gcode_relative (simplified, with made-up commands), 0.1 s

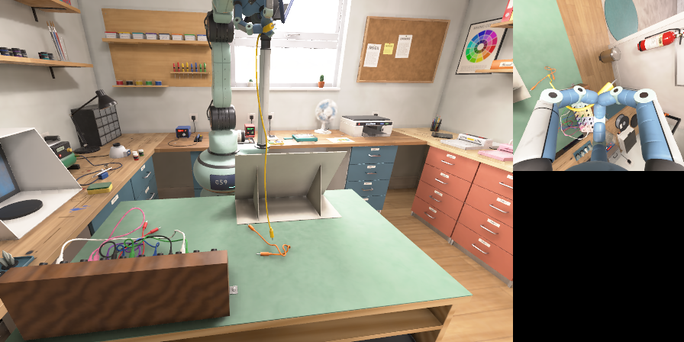R 563 107 1435, 61 21 -77, 65 -69 32, 2, tips 0 -9 133, 7 4 129, -7 6 133. Base. Camera 1140 12 1339, -92 13 -38, 13 99 1

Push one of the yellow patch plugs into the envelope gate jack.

G91 G1 X-5.8 Y-22.8 Z0.5 A-0.5 B1.5 C-1.9 S0.0
M100 (index) -1.0 -0.1 -0.2
